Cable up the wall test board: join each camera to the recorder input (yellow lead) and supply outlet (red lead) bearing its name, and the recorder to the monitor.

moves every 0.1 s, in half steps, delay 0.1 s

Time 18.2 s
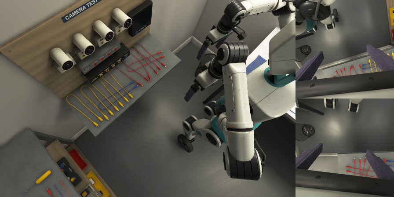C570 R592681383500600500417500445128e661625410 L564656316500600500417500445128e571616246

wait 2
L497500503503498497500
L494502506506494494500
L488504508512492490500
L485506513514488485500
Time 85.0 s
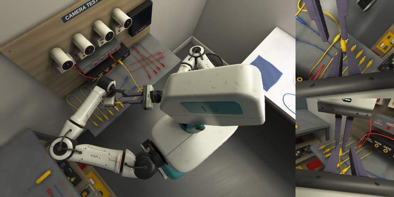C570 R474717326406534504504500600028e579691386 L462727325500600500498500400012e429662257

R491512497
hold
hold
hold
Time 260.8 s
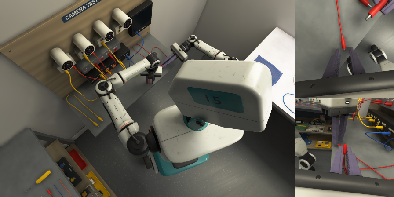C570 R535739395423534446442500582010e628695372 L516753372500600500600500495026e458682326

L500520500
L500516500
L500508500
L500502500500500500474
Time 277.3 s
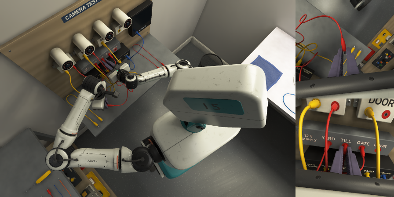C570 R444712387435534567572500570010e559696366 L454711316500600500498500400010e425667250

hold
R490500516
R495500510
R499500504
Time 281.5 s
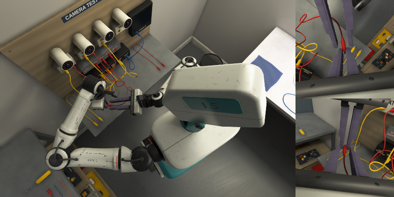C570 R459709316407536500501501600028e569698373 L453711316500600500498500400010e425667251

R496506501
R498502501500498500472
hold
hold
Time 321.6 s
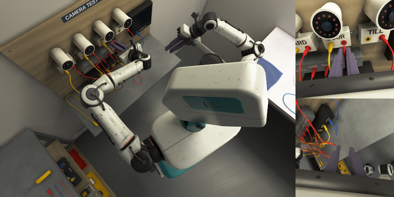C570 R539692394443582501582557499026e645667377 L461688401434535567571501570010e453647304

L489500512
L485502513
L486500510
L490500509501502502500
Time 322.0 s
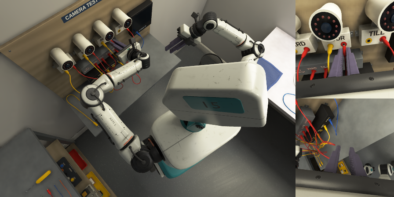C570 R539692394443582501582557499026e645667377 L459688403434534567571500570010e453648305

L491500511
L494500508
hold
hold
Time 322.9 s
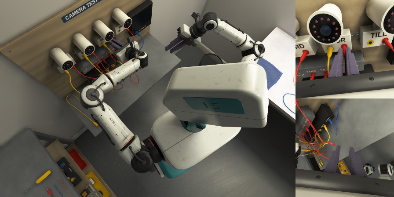C570 R539692394443582501582557499026e645667377 L457688405434534567572500570010e453649304

L482500516
L481500519
hold
hold
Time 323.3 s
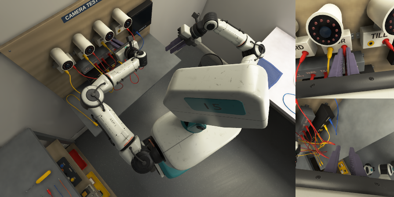C570 R540692394443582501582558499026e645667377 L456688406435535567572501570010e453649304

L485500513
L490500509
L497502503
L502502499
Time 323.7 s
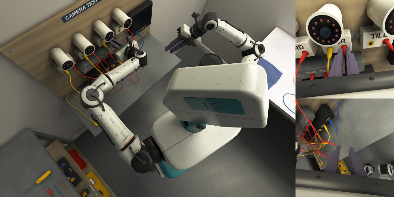C570 R539692394443582501582557499026e645667377 L456688406435535567572500570010e452649304

hold
hold
hold
hold
L502500499499500498514
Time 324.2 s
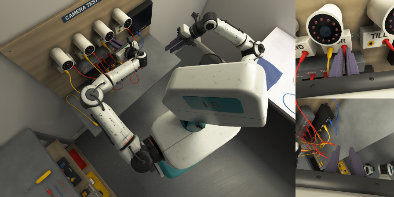C570 R539692394443582501582557499026e645667377 L456688406434534568572500570010e452649304

hold
hold
hold
hold
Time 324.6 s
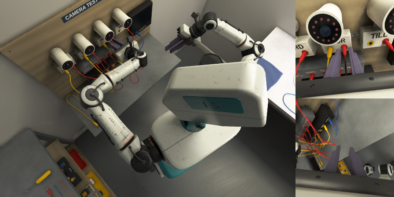C570 R539692394443582501582557499026e645667377 L457688405435534568572500570024e452649304

L500500500
R493502492502496501503 L508498491
R481504481508490506500 L523496478
R465510463516484510500 L538488461
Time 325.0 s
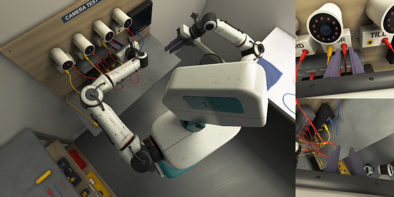C570 R538692393442581501581558501026e645667377 L458688404435534568572500569024e452649304

R450516446523476514500 L551480449
R435520432528470516500 L558464443500504500500e503466489
R426524424531466520500 L561446439500514500500e494456473
R425526419532464522500 L549448435503514489503
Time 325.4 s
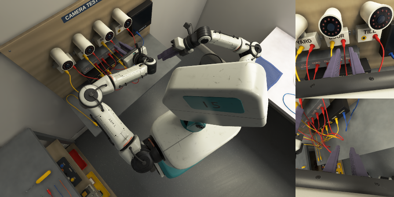C570 R526696381433574503572564527029e643670378 L469682393437534570574500567024e453644303

R424526417532464522500e461520516 L528470435507504469500
R424526417534464521500 L508498443510494451500
R424528417534462521500 L492522452512486444500
R426528416532462522500 L483534459513480441500
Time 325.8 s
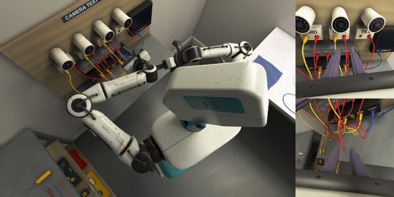C570 R509702363422563501550562561029e634675382 L475677380448544573572476565027e446641294

R426526416532464522500 L482536462511478442500
R427526414532464522500 L484536461512476444500
R427528414534464521500 L483536459510474445500
R428530415534464521500 L483534459509474447500
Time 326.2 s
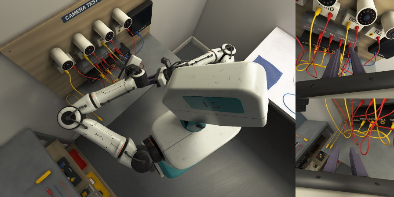C570 R493708344414551491520549585029e619684385 L471685371458558570543444571027e436651285

R429532417534464521500 L481534460509472449500
R431540419534464523500 L483534457508468450500e474532449
R434548422534462523500 L483534457508466450500e480526450
R443556430532464522500 L483536457506466450500
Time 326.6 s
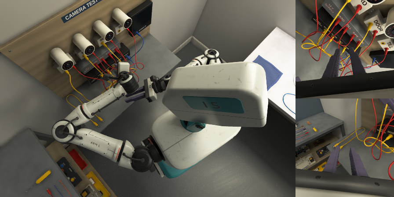C570 R479715328411541480493529595029e601694384 L467691363467567566507431573027e430659274

R451558442529468518500 L480536456504464451500
R463552455525474513500 L480536456502462453500
R475540472518482511500 L481534458501460456500
R487526485511490507500 L482534455502460458500
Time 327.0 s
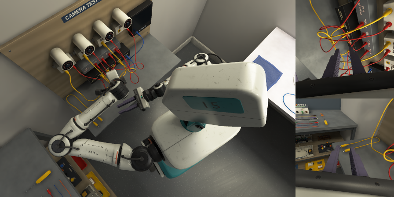C570 R468727313413535466465503594029e589699380 L463700352477576560457436564027e426665262

R496512495 L480536454500456458500
R499502498 L479536452498454459500
L480536454495454462500
L479536452493454464500
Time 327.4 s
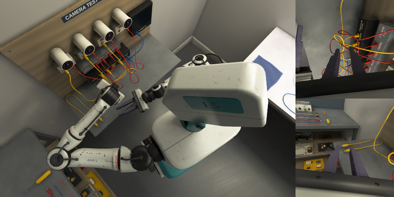C570 R467730312413534465462500593029e587700379 L458708342483583553421456543027e425670250

L477536453492452467500
L476536451491450469500
L476538449489448470500
L478538448487448473500
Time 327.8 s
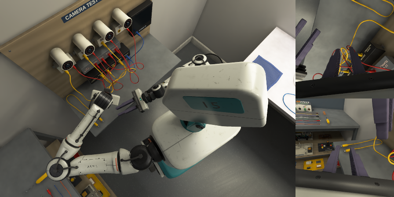C570 R467730312413534465462500593029e587700379 L453716331487590542403480512027e425672241

L478536450486450475500e504496472
L476534451485448478500
L476534451483446478500
L478538448481446481500
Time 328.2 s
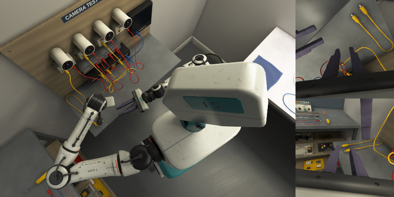C570 R467730312413534465462500593029e587700379 L448723320491596528404498474027e426672234

L478536448480446483500
L480538450479446486500
L481544453479446487500
L483558459482454489500
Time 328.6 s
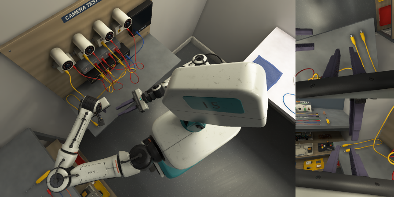C570 R467730312413534465462500593029e587700379 L444731311495599512419503441027e427673231

L488572468485466492500
L492572480490480495500
L495560491
L499540498500498500500
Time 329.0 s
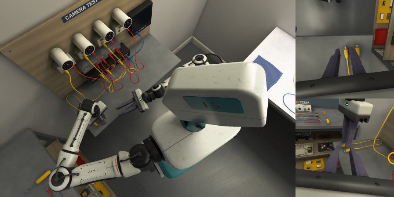C570 R467730312413534465462500593029e587700379 L441746303500600499438499421027e427676230

hold
hold
hold
hold
L496512501
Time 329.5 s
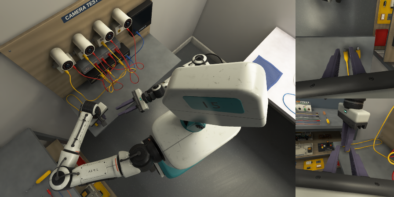C570 R467730312413534465462500593029e587700379 L441750303500600499439499421027e427677230

L494526502500502500500
L496528501
L498524501500502500500
L500520500
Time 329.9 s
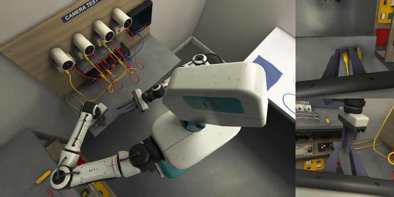C570 R467730312413534465462500593029e587700379 L440754304500600499438499422027e427678230

L500518500
hold
L500502500500500500473
hold
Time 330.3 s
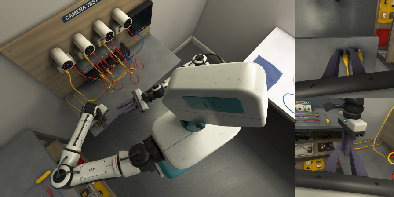C570 R467730312413534465462500593029e587700379 L440758304500600499438499422027e427679231

hold
hold
hold
hold
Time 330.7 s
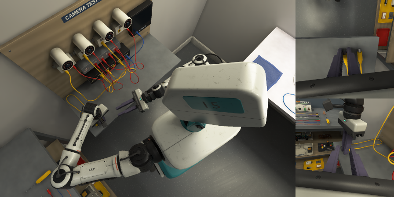C570 R467730312413534465462500593029e587700379 L440758304500600499438499422013e427679231

L500498500
L500480500500504500500
L500462500500512500500
L504462499500528500500
L506472500500542500500
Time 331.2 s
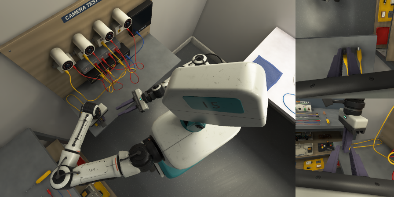C570 R467730312413534465462500593029e587700379 L440753304500600499434499425013e427678230

L508478500500548500500e499486502
R498500499 L508480500500550500500e499486502
R488504495 L508482500500552500500e500496500
R474508489 L508484498499552498500e500496500
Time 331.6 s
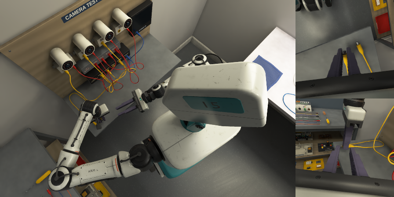C570 R467730312413534465462500593029e586700379 L442748304499600500413499451013e427675230

R462512485 L506484498499550498500e501498502
R456514480 L506486500500550500500e499496504
R461512483 L509488501500554500500e499496504
R472510490 L509488501500558500500
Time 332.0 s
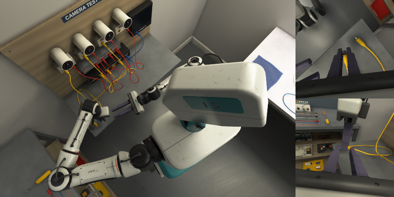C570 R459732309413534464462500593029e579702375 L443745303500600500401500488013e427675230

R486506496 L508492500500560500500
R495502497 L506496500500560500500
L506496500500560500500
L508496500500562500500
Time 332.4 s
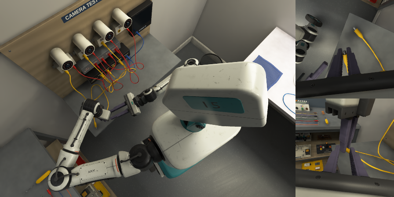C570 R455733307413534465462500593029e575703373 L445743303500600500405500532013e427675231

L509496501500562500500
L507496502500560500500
L507496502500560500500
L506496500500560500500
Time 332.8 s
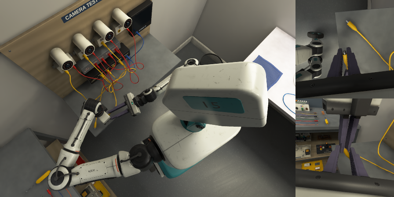C570 R455733307413534465462500593029e575703373 L447742304500600500430500571013e427675231

L506498500500550500500
L504498501500538500500
L502498499500522500500
hold
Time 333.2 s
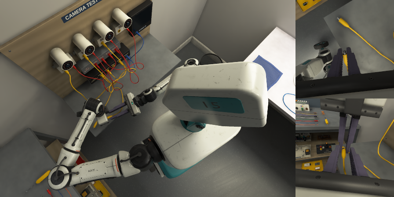C570 R455733307413534465462500593029e575703373 L448741304500600500461500592013e426675232

L500500500
hold
R500502500
R498512499
R494524495499500502500
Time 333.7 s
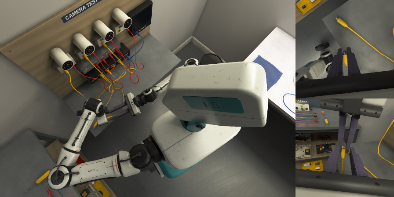C570 R455734307413534465462500593029e575703373 L448741304500600500464500593013e426675232

R493528492
R492524494499500502500
R493518496499500502500
R493514496
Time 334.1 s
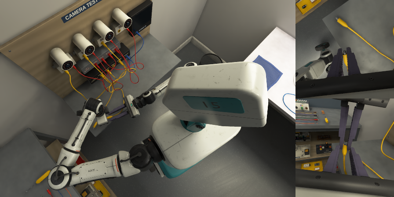C570 R453739306412532464462500593029e576708370 L448741304500600500464500593013e426675232

hold
R500502500500500500471
hold
R500500500
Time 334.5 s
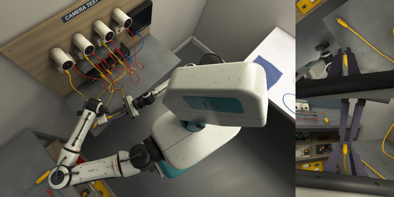C570 R453740305412532464462500593029e575710369 L448741304500600500464500593013e426675232

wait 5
L500500500500500500513
hold
hold
hold
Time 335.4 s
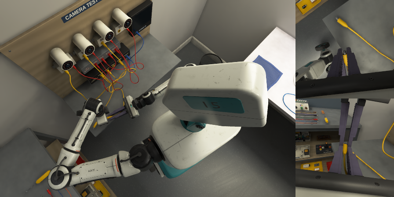C570 R453740306412532464462500593013e575710369 L448741304500600500464500593013e426675232

hold
hold
L493494498
L483482493
L471480486500488500500
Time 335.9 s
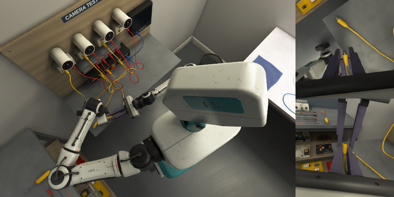C570 R453740305412532464462500593013e575710369 L448741304500600500464500593026e427675231

L463494480500468500500
L457508476500454500500
L459516475500448500500
L459516475500446500500
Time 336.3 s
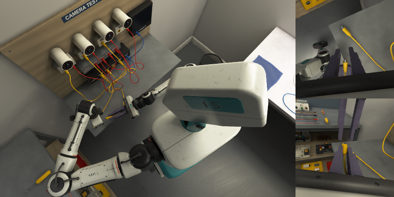C570 R453740305412532464462500593013e575710369 L440739300500600500445500584026e428673225

L459516475500446500500
L461520476501448502500
L464526478501450502500
L471530482500462500500
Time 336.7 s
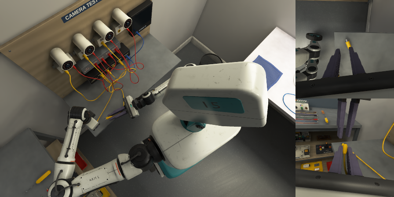C570 R453740305412532464462500593013e575710369 L431743294500600500417500555026e430672219

L484534490500480500500
L495528497
hold
L500502500500500500500
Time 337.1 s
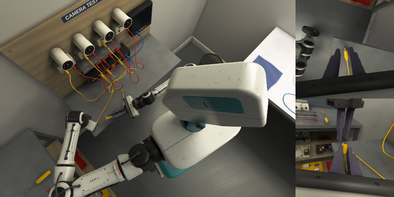C570 R453740305412532464462500593013e575710369 L427749292500600500408500539026e431672217

hold
hold
L501514502
L501526502
L499528502
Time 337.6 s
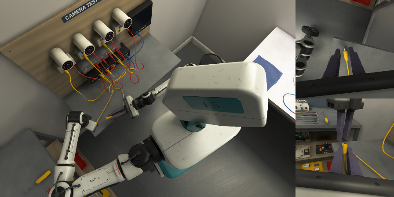C570 R453740305412532464462500593013e575710369 L427751292500600500408500539026e431673218

L499524502
L500520500
L500516500
L500510500
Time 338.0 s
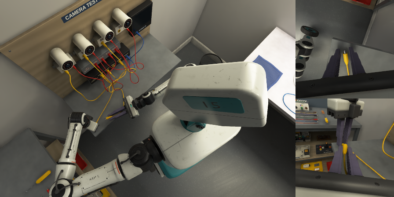C570 R453740305412532464462500593013e575710369 L427756292500600500408500539026e431674219

L500504500500498500474
hold
hold
hold
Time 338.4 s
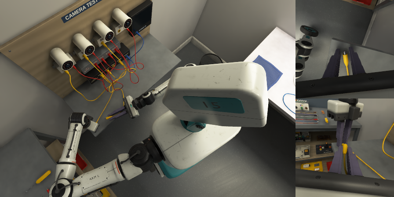C570 R453740305412532464462500593013e575710369 L427758292500600500408500538026e430674219

hold
hold
R501498502500502500500 L500498500
R509484508500508500500 L501478502500502500500
R520468519500514500500 L506456505500506500500
